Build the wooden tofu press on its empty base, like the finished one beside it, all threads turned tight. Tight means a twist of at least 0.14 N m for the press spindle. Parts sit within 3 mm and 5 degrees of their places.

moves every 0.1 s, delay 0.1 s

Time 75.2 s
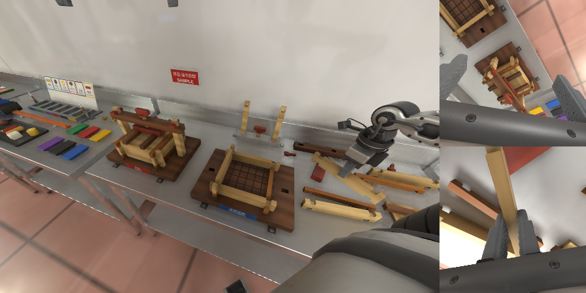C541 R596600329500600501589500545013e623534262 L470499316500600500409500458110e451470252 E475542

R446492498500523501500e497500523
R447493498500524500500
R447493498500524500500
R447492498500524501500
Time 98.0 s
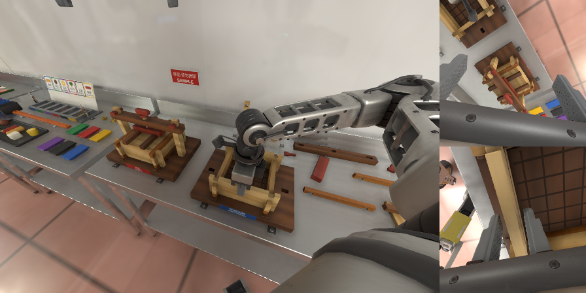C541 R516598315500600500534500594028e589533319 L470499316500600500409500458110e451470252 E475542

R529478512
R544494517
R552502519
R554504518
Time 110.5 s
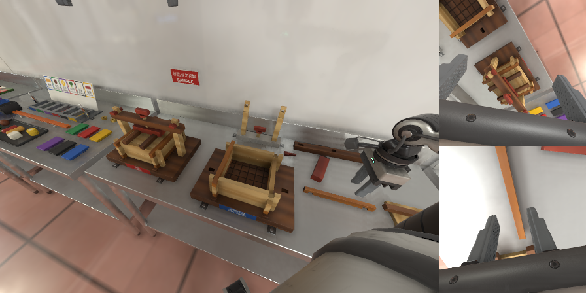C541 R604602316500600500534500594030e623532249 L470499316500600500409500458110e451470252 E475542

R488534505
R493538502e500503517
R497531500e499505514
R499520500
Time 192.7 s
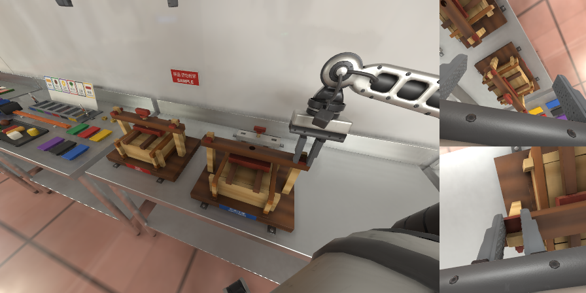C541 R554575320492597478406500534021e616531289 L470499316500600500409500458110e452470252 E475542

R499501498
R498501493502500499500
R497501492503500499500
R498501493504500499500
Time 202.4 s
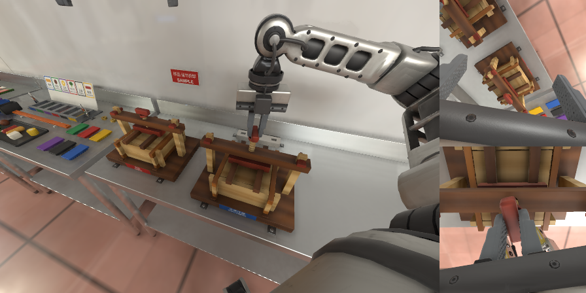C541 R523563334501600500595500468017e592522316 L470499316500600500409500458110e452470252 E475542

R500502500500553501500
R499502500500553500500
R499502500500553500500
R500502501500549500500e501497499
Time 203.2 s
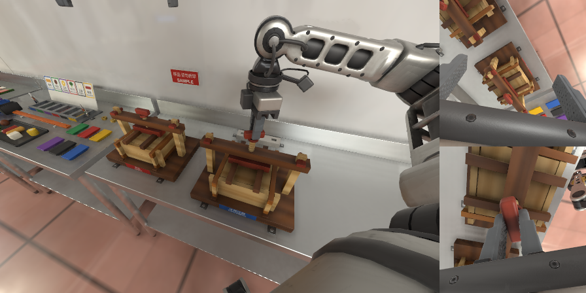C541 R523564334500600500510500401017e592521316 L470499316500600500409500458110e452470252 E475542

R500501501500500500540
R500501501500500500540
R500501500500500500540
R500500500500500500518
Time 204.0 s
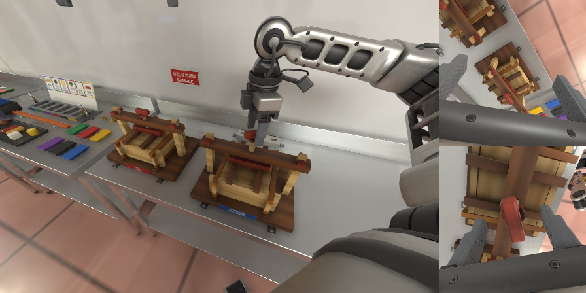C541 R523564334500600500512500401068e592521316 L470499316500600500409500458110e452470252 E475542

R500499500500455500500
R500499500500444501500
R500500500500442500500e500500500
R500500500500442500500
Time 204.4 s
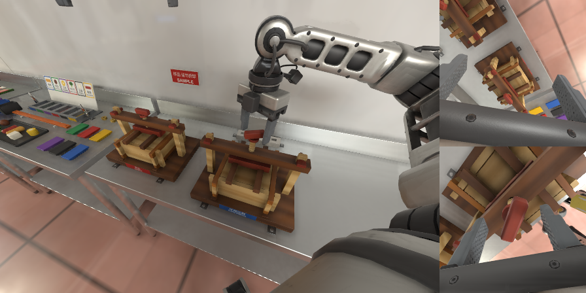C541 R523564334500600500576500435068e592522316 L470499316500600500409500458110e452470252 E475542

R499500500500442500500
R500500500500442500500
R500500500500442500500
R500500500500442501500e501500499
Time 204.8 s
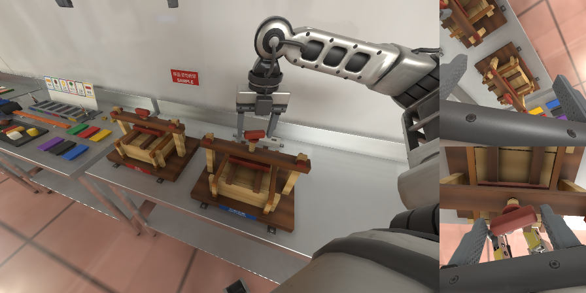C541 R523564334500600500599500515068e591524316 L470499316500600500409500458110e452470252 E475542

R500500500500442500500
R500500500500443500500
R500500500500443500500
R500500500500442500500
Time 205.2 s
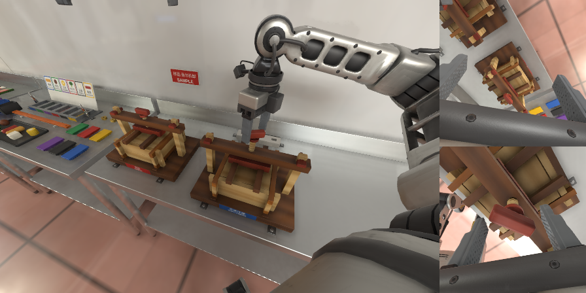C541 R523564334500600500554500584068e591524317 L470499316500600500409500458110e452470252 E475542

R500500500500442501500
R500500500500442500500e500500500
R500500500500442500500
R500500500500442500500
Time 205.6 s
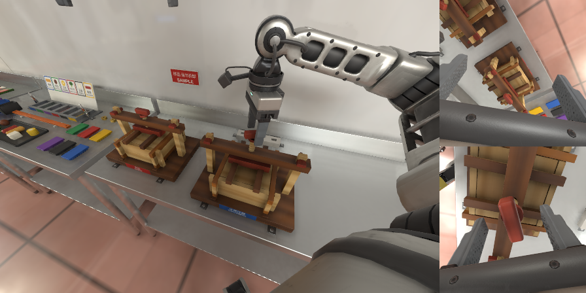C541 R523564334500600500471500596068e591525317 L470499316500600500409500458110e452470252 E475542

R500500500500442500500
R500500500500442500500e500500500
R500500500500442500500
R500500500500442500500
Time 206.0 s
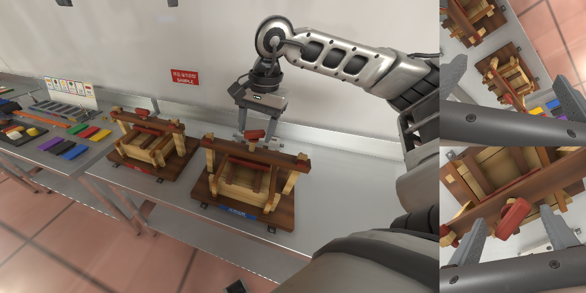C541 R523564334500600500409500541068e591526317 L470499316500600500409500458110e452470252 E475542

R500500500500446500500
R500500500500466500500
R500500500500487500460
R500500500500498500460
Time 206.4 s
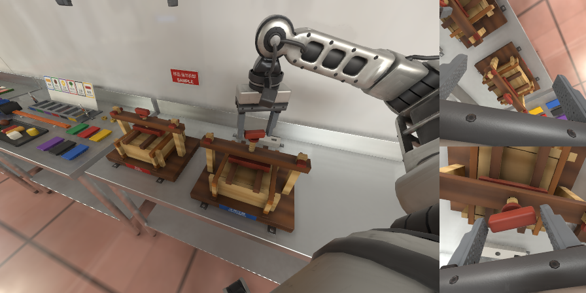C541 R523564334500600500401500490059e591527317 L470499316500600500409500458110e452470252 E475542

R500500500500500500460
R500500500500500500490
R500500500500504500490
R500501500500524500490
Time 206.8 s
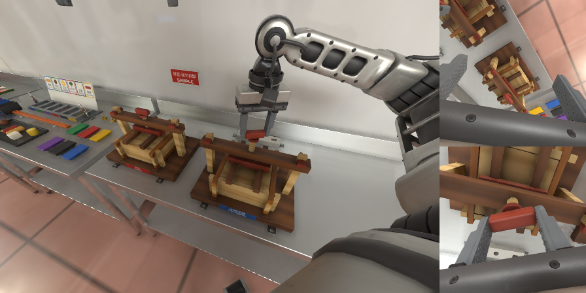C541 R523564334500600500400500492055e591527317 L470499316500600500409500458110e452470252 E475542

R500501500500546500500e501496499
R500501500500556500500
R500501500500558500500
R500501500500558500500
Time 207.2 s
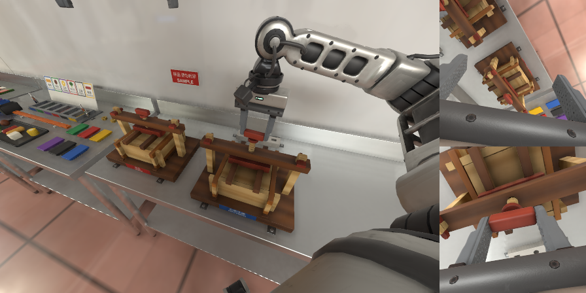C541 R523564334500600500421500562055e591526317 L470499316500600500409500458110e452470252 E475542

R500501500500558500500
R500501500500558500500e501497499
R500501500500558500500
R500501500500558500500
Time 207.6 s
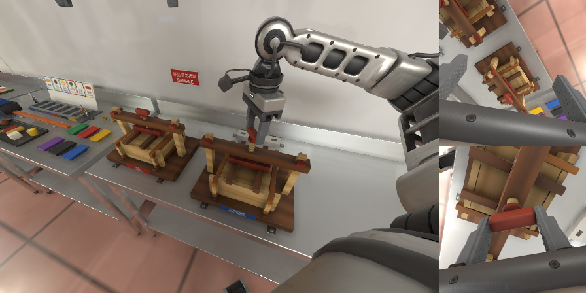C541 R523564334500600500495500600055e592525317 L470499316500600500409500458110e452470252 E475542

R500501500500559500500
R500501500500559500500e501497499
R499501501500558500500
R499501501500558500500
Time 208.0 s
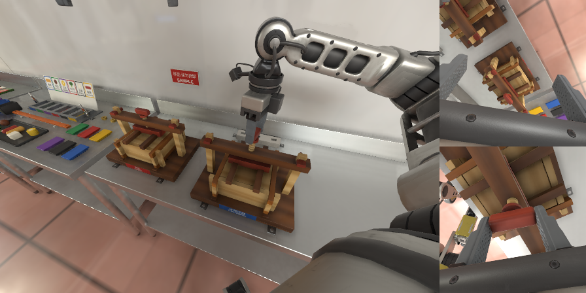C541 R523564334500600500573500568055e592524316 L470499316500600500409500458110e452470252 E475542

R500501500500558500500
R500501500500558500500e501497499
R500501500500558500500
R500501500500558500500
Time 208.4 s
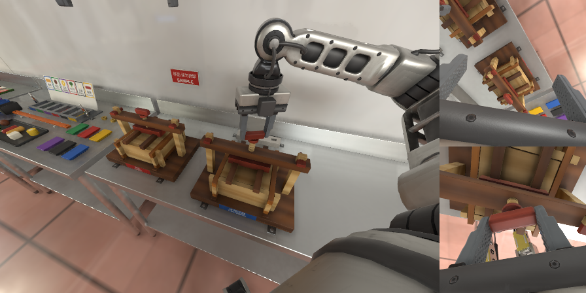C541 R523565334500600500599500490055e592524316 L470499316500600500409500458110e452470252 E475542

R500501500500558500500
R500501501500558500500e500495499
R500501501500558500500
R500501500500558500500
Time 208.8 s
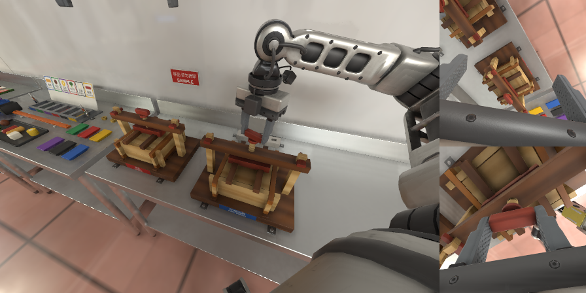C541 R523565334500600500557500418055e592522316 L470499316500600500409500458110e452470252 E475542

R500501500500555500500
R500501500500535500500
R500500500500513500500
hold
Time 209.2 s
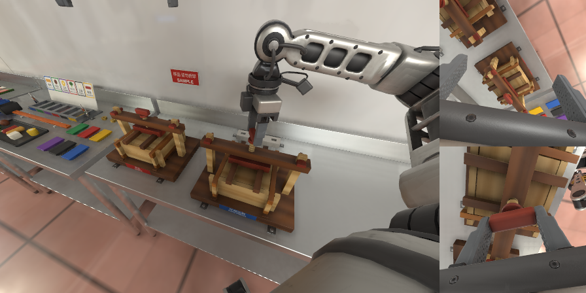C541 R523565334500600500508500400055e592522316 L470499316500600500409500458110e452470252 E475542

hold
R500500500500500500513
hold
hold
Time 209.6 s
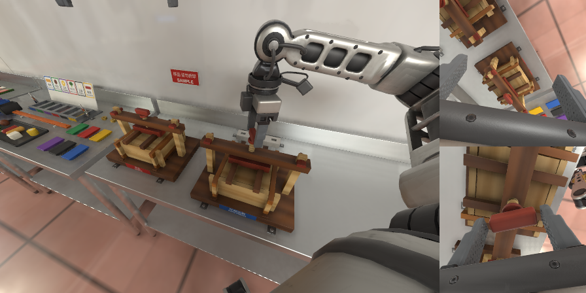C541 R523565334500600500508500400068e592522316 L470499316500600500409500458110e452470252 E475542

hold
R500500500500496500500
R500500500500476500500
R500500500500455500500
R500500500500444500500e500500500
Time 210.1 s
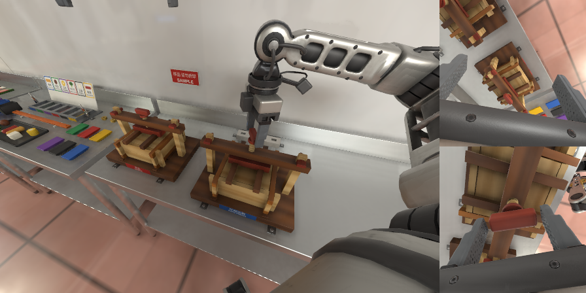C541 R523565334500600500532500405068e592523316 L470499316500600500409500458110e452470252 E475542

R500500500500442500500
R500500500500442500500
R500501500500442500500
R500500500500442501500
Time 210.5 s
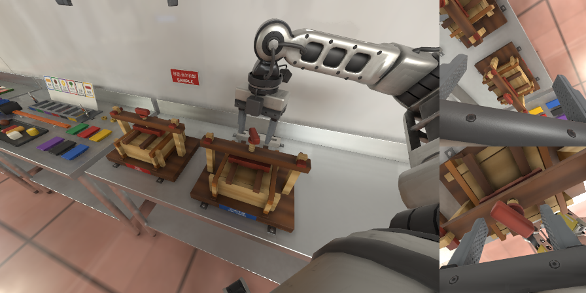C541 R523565334500600500588499452068e592523316 L470499316500600500409500458110e452470252 E475542

R500500500500442501500e502501499
R500500500500442500500
R500500500500442500500
R500500500500442500500
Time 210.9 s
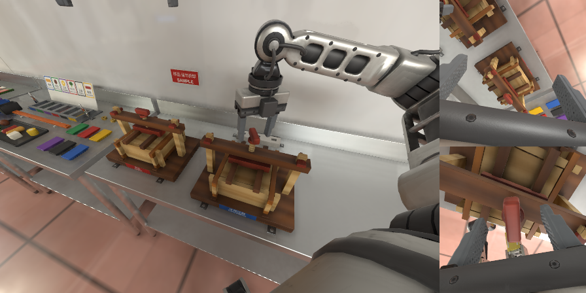C541 R523565334500600500590500544068e592524316 L470499316500600500409500458110e452470252 E475542

R500500500500442500500e500499500
R500500500500442500500
R500500500500442501500
R500500500500442501500
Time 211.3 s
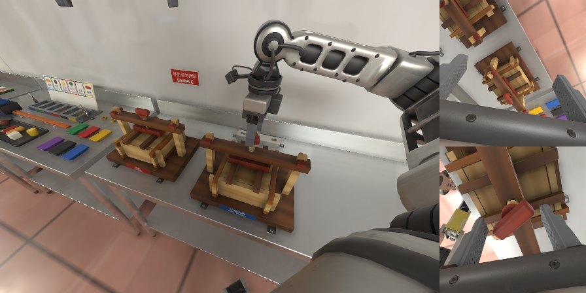C541 R523565334500600500525500597068e592525317 L470499316500600500409500458110e452470252 E475542

R500500500500442500500
R500500500500442500500
R500500500500442500500e500500500
R500500500500443500500
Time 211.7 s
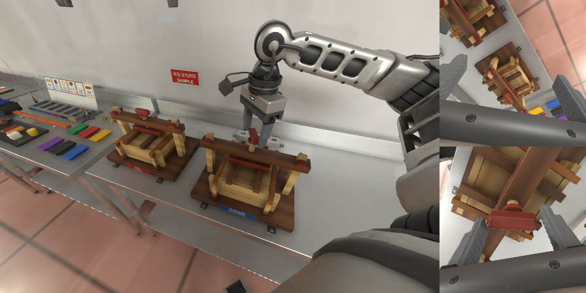C541 R523565334500600500443500582068e592526317 L470499316500600500409500458110e452470252 E475542

R500500500500443500500
R500500500500442500500
R500500500500446500500
R500500500500466500500e500500500
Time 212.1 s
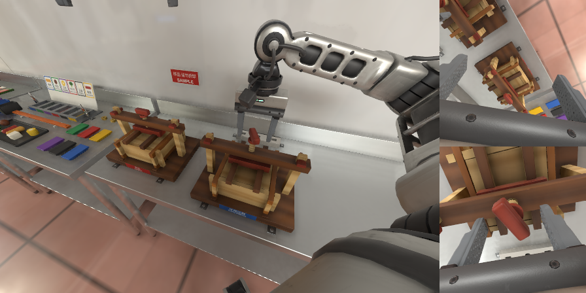C541 R523565334500600500401500512068e591527317 L470499316500600500409500458110e452470252 E475542

R500500500500487500460
R500500500500498500460
R500500500500500500460
R500500500500500500468
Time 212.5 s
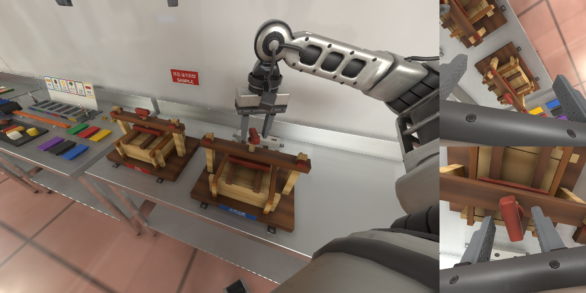C541 R523565334500600500400500491023e591527317 L470499316500600500409500458110e452470252 E475542

hold
hold
R500500500500504500500
R500500500500524500500
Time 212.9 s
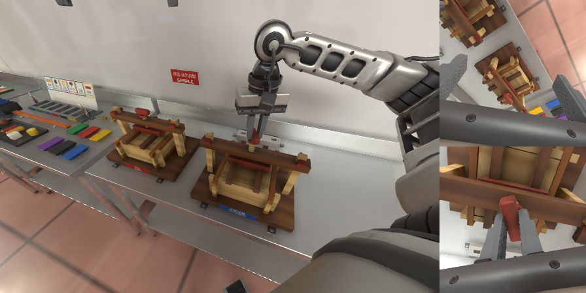C541 R523565334500600500400500492017e591527317 L470499316500600500409500458110e452470252 E475542

R500501500500545500500
R500501500500556500500e501496499
R500501500500558500500
R500501500500558500500
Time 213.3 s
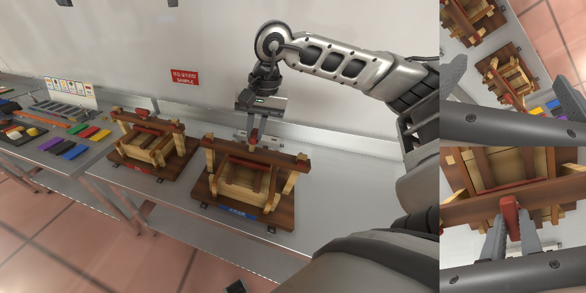C541 R523566334500600500416500554017e592526317 L470499316500600500409500458110e452470252 E475542

R500501500500558500500
R500501500500558500500
R500501500500558500500e500495499
R500501501500558500500
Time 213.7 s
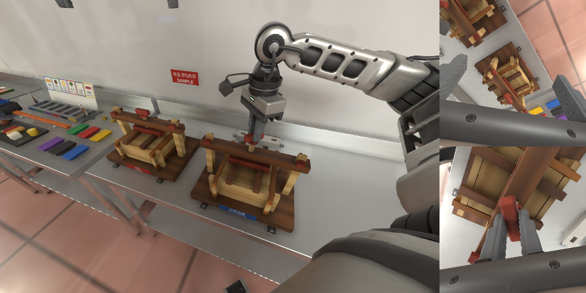C541 R523566334500600500486500599017e592525316 L470499316500600500409500458110e451470252 E475542

R500501501500558500500
R500501500500558500500
R500501500500558499500
R500501500500558499500
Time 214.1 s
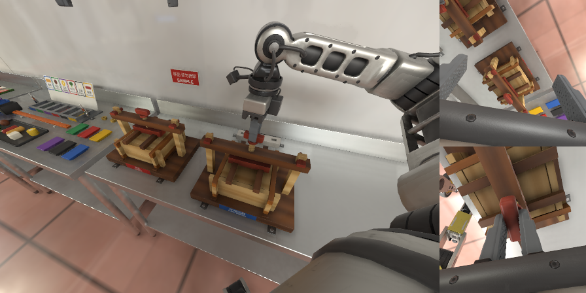C541 R523566334500600500565500576017e592525316 L470499316500600500409500458110e452470252 E475542

R500501500500558500500
R500501500500558500500e500495499
R500501500500558500500
R500501501500558500500
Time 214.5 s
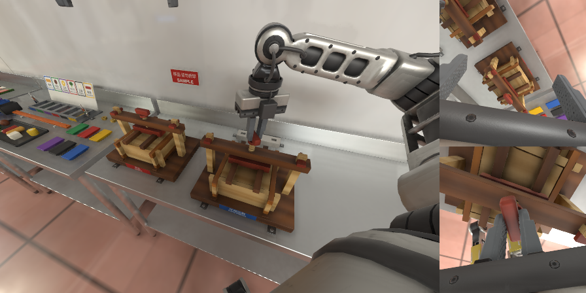C541 R523566334500600500600500500017e592524316 L470499316500600500409500458110e452470252 E475542

R500501500500558500500
R500501500500558500500
R500501500500558500500
R500501500500558500500e501496499
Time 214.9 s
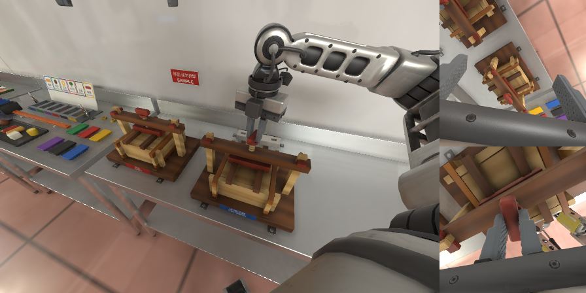C541 R523566334500600500566500425017e592524316 L470499316500600500409500458110e452470252 E475542

R500501500500554500500
R500501500500534500500
R500500500500513500500
hold
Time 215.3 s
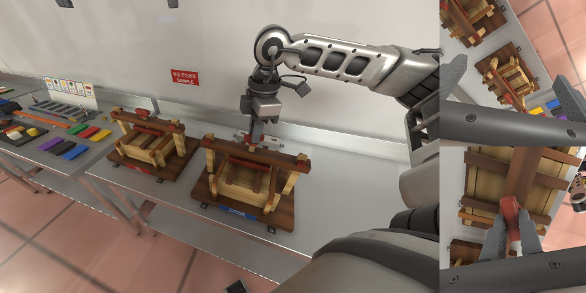C541 R523567334500600500510500400017e592523316 L470499316500600500409500458110e452470252 E475542

hold
R500500500500500500540
R500500500500500500540
R500500500500500500540
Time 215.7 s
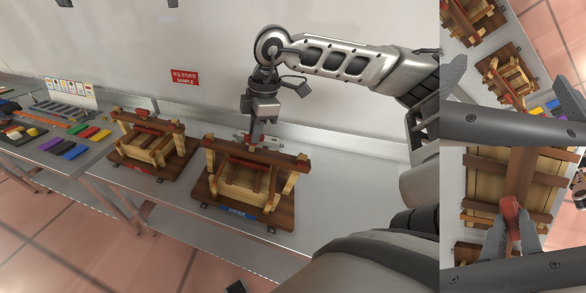C541 R523567334500600500509500400034e592523316 L470499316500600500409500458110e452470252 E475542

R500500500500500500518
hold
hold
R500500500500496500500
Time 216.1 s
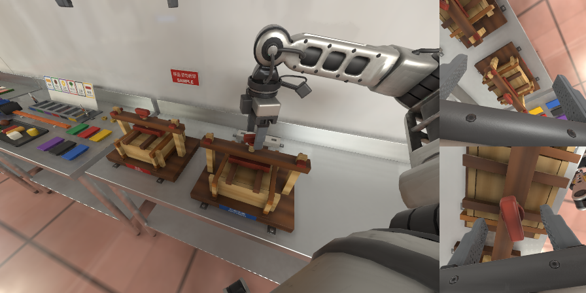C541 R523567334500600500509500400068e592523316 L470499316500600500409500458110e452470252 E475542

R500500500500476500500
R500500500500454500500
R500500500500444500500
R500500501500442500500e500500500
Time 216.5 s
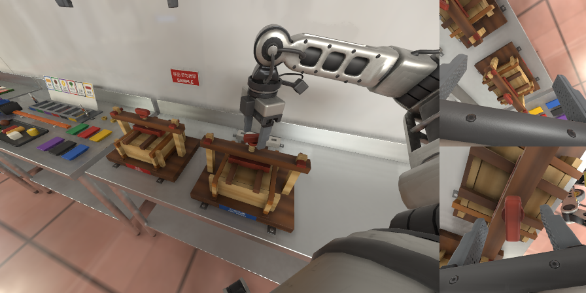C541 R523567334500600500551500414068e592524316 L470499316500600500409500458110e452470252 E475542

R500500501500442500500
R500500500500442500500
R500500500500442500500
R500500500500442500500
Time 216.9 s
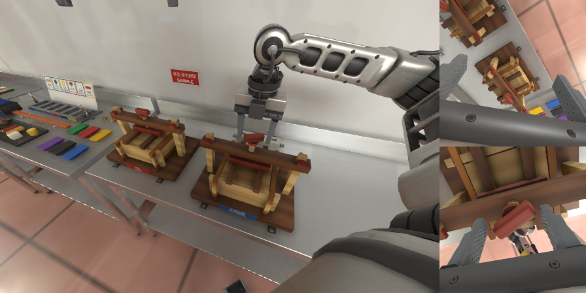C541 R523567334500600500598500483068e592524316 L470499316500600500409500458110e452470252 E475542

R500500500500442500500e500501500
R500501500500442500500
R500500500500442501500
R500500500500443501500e501499499
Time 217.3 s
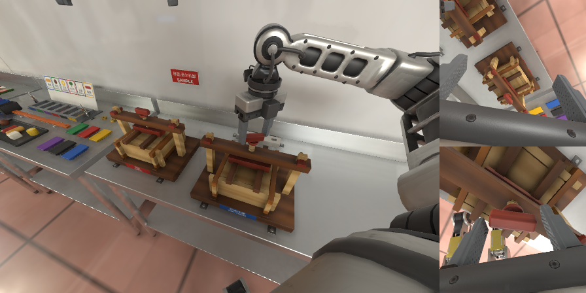C541 R523567334500600500578500563068e592525316 L470498316500600500409500458110e452470252 E475542

R500500500500443500500
R500500500500442500500
R500500500500442500500
R500500500500442500500
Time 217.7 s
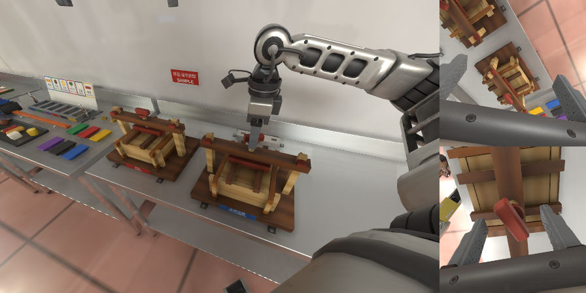C541 R523567334500600500504500600068e592526316 L470499316500600500409500458110e452470252 E475542

R500500500500442500500
R500500500500442500500e500500500
R500500500500442500500
R500500500500442500500
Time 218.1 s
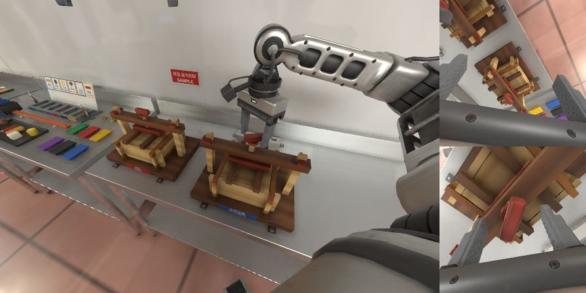C541 R523567334500600500435500576068e592526317 L470499316500600500409500458110e452470252 E475542

R500500500500442500500
R500500500500446500500
R500500500500466500500
R500500500500487500460e502498499
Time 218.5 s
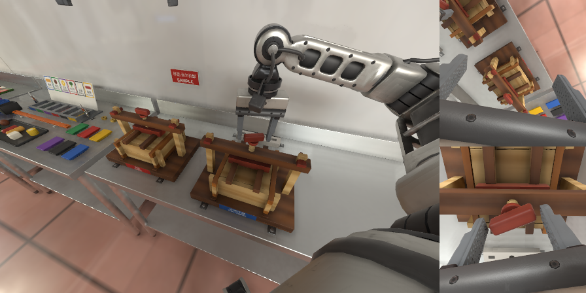C541 R523567334500600500400500495068e591528317 L470499316500600500409500458110e452470252 E475542

R500500500500498500460
R500500500500500500460
R500500500500500500490
R500500500500504500490
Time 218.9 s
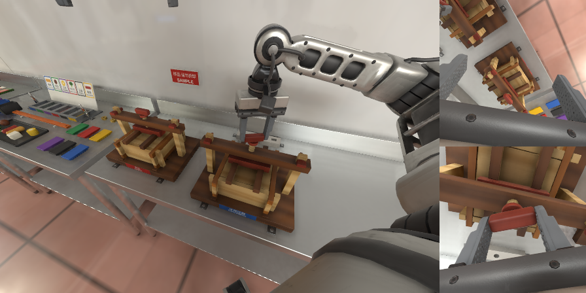C541 R523567334500600500400500490055e592527317 L470499316500600500409500458110e452470252 E475542

R500500500500524500490
R500500500500546500500
R500501500500556500500
R500501500500558500500e501496499
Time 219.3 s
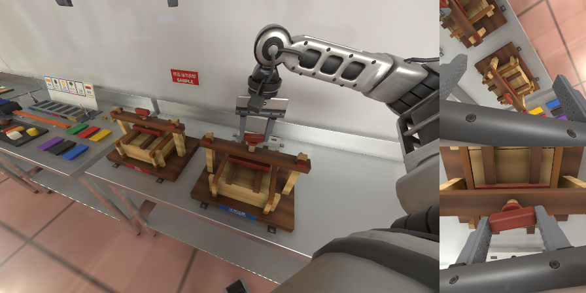C541 R523567334500600500406500535055e592527317 L470499316500600500409500458110e452470252 E475542

R500501500500558500500
R500501500500558500500
R500501500500558500500
R500501500500558500500
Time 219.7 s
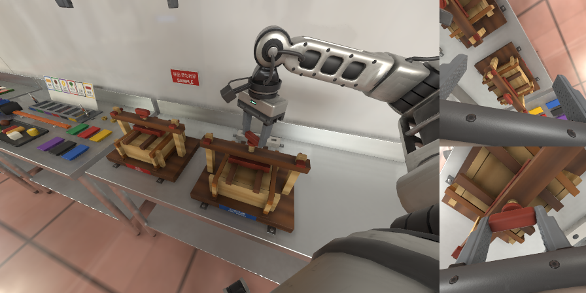C541 R523567334500600500465500594055e592526316 L470499316500600500409500458110e452470252 E475542

R500501500500558500500e501497499
R500501500500558500500
R500501500500558500500
R499501500500558500500
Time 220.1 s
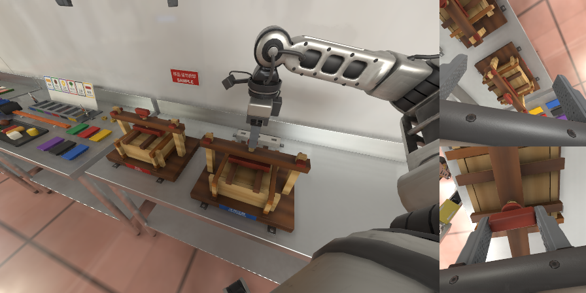C541 R523567334500600500547500588055e592525316 L470499316500600500409500458110e452470252 E475542

R499501501500558500500
R500501501500558500500e501496499
R500501500500558500500
R500501500500558500500
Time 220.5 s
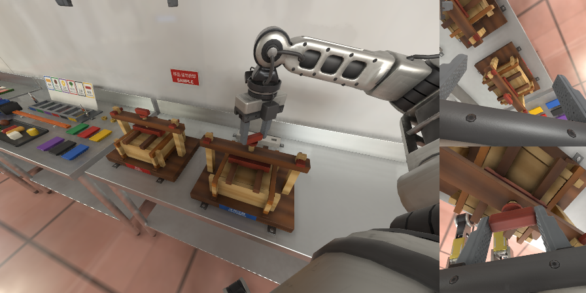C541 R523568334500600500598500522055e592525316 L470499316500600500409500458110e452470252 E475542

R500501500500558500500
R500501501500558500500
R500501500500558500500e500495499
R500501500500558500500
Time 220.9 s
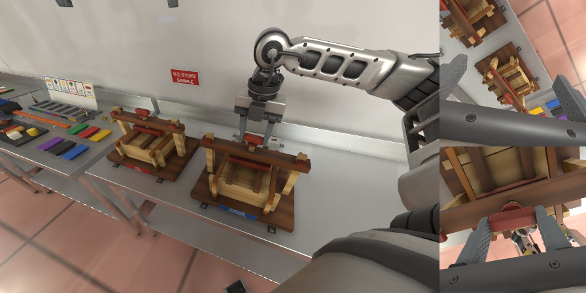C541 R523568334500600500580500441055e592524316 L470499316500600500409500458110e452470252 E475542

R500501500500558500500
R500501500500554500500
R500500500500534500500
hold
